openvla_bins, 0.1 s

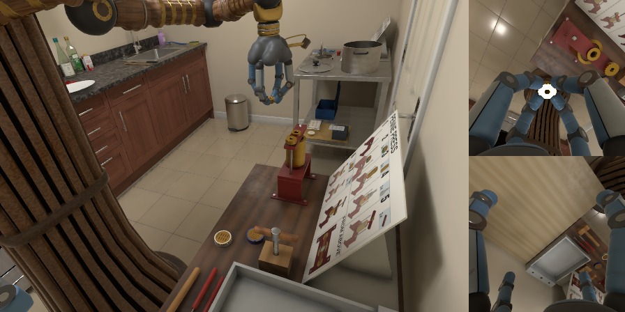R -246 188 164, 9 84 53, 43 -52 74, 195, tips 0 -110 179, 109 0 179, 0 109 179, -109 0 179. L 112 -180 840, 10 84 53, 83 23 -52, 23, tips 0 22 177, 21 0 177, 0 -21 177, -22 1 177. Camera 590, -10 -84 -53

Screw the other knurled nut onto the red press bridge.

128 128 128 128 128 128 255 128 128 128 128 128 128 128 128 128 128 128 128 134 129 125 126 104 113 10 128 128 128 128 128 128 128 128 128 128 128 128
